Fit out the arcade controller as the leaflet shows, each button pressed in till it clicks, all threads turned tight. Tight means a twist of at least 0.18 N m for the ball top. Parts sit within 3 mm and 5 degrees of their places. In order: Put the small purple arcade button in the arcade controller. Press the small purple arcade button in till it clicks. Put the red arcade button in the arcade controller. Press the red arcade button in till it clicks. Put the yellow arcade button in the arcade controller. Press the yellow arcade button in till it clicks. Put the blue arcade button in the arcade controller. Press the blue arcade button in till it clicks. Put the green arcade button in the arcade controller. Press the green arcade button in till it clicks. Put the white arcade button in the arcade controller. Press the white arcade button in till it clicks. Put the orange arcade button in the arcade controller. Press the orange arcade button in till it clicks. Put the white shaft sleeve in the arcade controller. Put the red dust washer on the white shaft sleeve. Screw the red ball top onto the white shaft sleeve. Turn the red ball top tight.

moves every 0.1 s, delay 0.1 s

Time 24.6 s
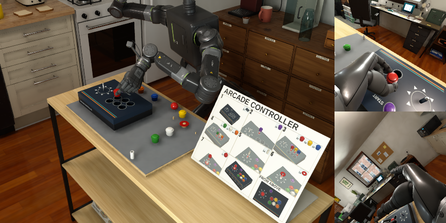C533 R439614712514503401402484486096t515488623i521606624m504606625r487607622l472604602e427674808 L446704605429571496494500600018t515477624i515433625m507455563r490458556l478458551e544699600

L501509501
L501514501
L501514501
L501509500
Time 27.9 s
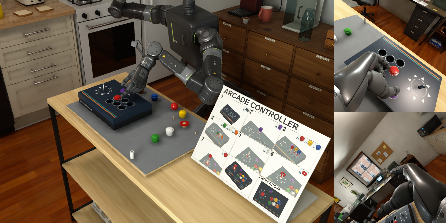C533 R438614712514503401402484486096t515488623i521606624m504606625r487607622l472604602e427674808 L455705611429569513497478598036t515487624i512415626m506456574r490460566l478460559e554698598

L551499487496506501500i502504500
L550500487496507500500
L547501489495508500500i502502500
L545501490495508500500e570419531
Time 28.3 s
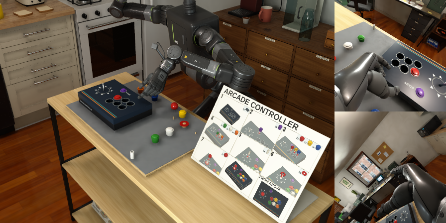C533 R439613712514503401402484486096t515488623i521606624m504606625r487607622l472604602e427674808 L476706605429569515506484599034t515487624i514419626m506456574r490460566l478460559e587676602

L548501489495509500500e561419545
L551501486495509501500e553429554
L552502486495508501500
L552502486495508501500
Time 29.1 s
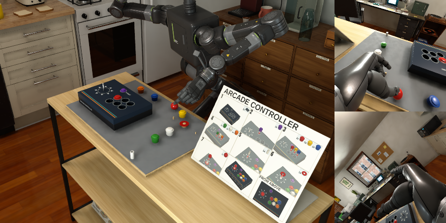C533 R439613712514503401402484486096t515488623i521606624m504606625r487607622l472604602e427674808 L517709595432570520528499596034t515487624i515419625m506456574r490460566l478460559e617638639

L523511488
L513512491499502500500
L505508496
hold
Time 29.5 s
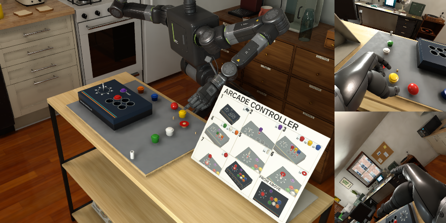C533 R439613712514503401402484486096t515488623i521606624m504606625r487607622l472604602e427674808 L524713591432570522531501595034t515487624i515419625m506456574r490460566l478460559e618639641

L499499500
hold
Li500501500
L493507499t500496500i500505500
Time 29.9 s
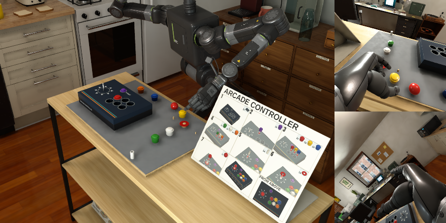C533 R439613712514503401402484486096t515488623i521606624m504606625r487607622l472604602e427674808 L524713591432571522531501595034t515487624i515420625m506456574r490460566l478460559e618639641

L485518497
L483521495t500496500i500505500
L489517494t500496500i500505500
L495509497t500496500i500505500
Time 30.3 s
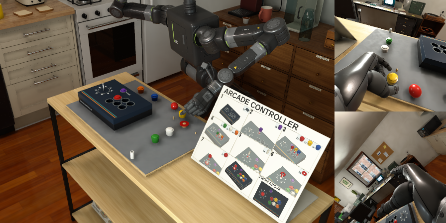C533 R439613712514503401402484486096t515488623i521606624m504606625r487607622l472604602e427674808 L519721589432570522531500595026t515482624i515426625m506456574r490460566l478460559e619649634

L498503500t500496500i500505500
Lt500496500i500505500
Lt500496500i500505500
L499499500t499496500i499505500
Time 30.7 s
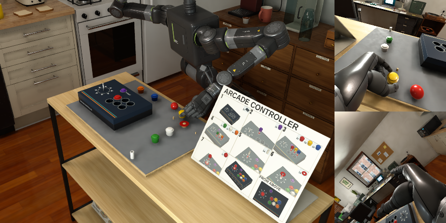C533 R439613712514503401402484486096t515488623i521606624m504606625r487607622l472604602e427674808 L518722589433571522531501595019t516478625i515431626m506456574r490460566l478460559e619651633

Lt500499500i500502500
Lt500494499i501506499m500500499r500499499l501500499
Lt500491498i501508498m500500497r500500497l501500497
hold
L498499501t501490498i501510498m500500497r500500497
Lm500500497r500500497l501499498
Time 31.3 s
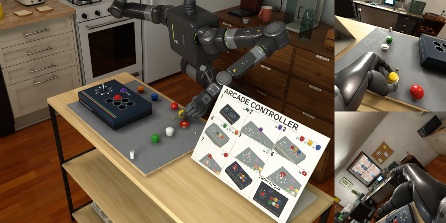C533 R439613712514503401402484486096t515488623i521606624m504606625r487607622l472604602e427674808 L518722589433571522531501595017t515477624i515432626m506456571r490460563l479460556e619651633

Lm500500497l501499498
L499500500m500500497r500500497l500499498
hold
Lm500500497r500499497l500500498
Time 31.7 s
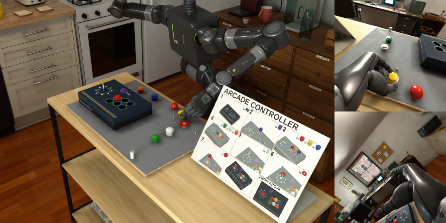C533 R439613712514503401402484486096t515488623i521606624m504606625r487607622l472604602e427674808 L518722589432571522531501595017t515477624i515433626m506456568r490460560l479459554e619651633

L499496500
L497486501m500500497r500499498l500499498
L492477502501499500500
L481471505501498500500m500499498r500499498
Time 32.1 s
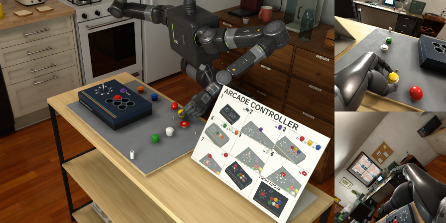C533 R439613712514503401402484486096t515488623i521606624m504606625r487607622l472604602e427674808 L517718589432571521531500595017t516477624i515433626m506456564r490459558l478459552e617646633

L469471507500497500500
L458476508500497500500
L452482509500496500500r500498499l500500499e479512469
L449487510500496500500e475523462
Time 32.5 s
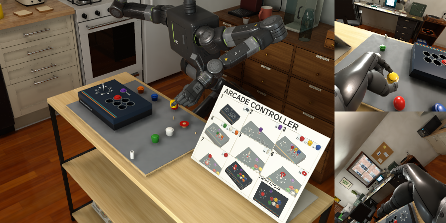C533 R439613712514503401402484486096t515488623i521606624m504606625r487607622l472604602e427674808 L504708592432571519527500596018t516477624i515433626m506455563r490458556l478458551e610645626

L448489510500496500500e470535458
L448491509500496500500
L448492509499495500500
L447494510499495501500
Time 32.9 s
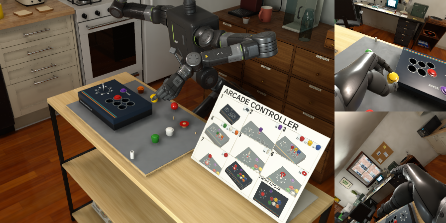C533 R439614712514503401402484486096t515488623i521606624m504606625r487607622l472604602e427674808 L482704595431571515521500598018t516477624i515433626m506455563r490457556l478458551e596663608

L450496509500496501500
L454497508500496500500
L460499509
L469502508499498500500
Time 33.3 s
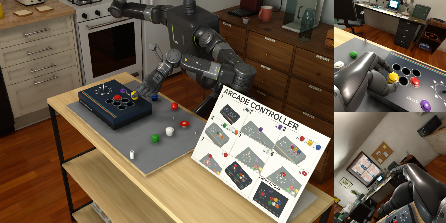C533 R439614712514503401402484486096t515488623i521606624m504606625r487607622l472604602e427674808 L462702598430571512516499599018t516477624i515433626m506455563r490457556l478458551e571692599

L479504506e473515499
Le488505500
L498500501
hold
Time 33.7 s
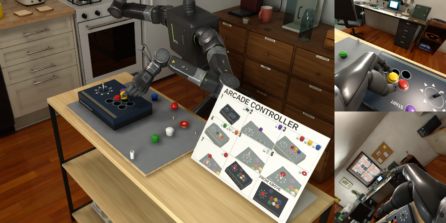C533 R439614712514503401402484486096t515488623i521606624m504606625r487607622l472604602e427674808 L455704600430571510515500599018t516477624i515433626m506455563r490457556l478458551e564696599

hold
hold
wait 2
L502498501
hold
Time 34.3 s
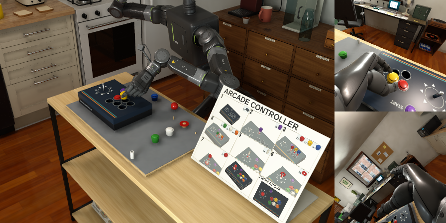C533 R439614712514503401402484486096t515488623i521606624m504606625r487607622l472604602e427674808 L455704600430571510515500599018t516477624i515433626m506455563r490457556l478458551e564696599

L502498501
hold
hold
L501505500
L502511500
